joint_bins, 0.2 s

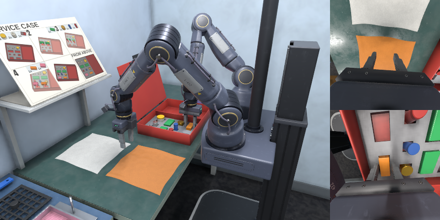R joints -16 46 12 132 -68 29 2, 291 -68 31, 0 0 -100, 100 0 0, 36. L joints 24 31 17 105 -40 48 18, 443 296 102, 0 0 -100, 0 -100 0, 50. Torso joints 485. Base. Camera -101 1014 657, 41 -81 -42, -90 -44 -3

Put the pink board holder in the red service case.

130 124 132 129 134 131 123 84 128 128 128 128 128 128 128 117 128 128 128 128
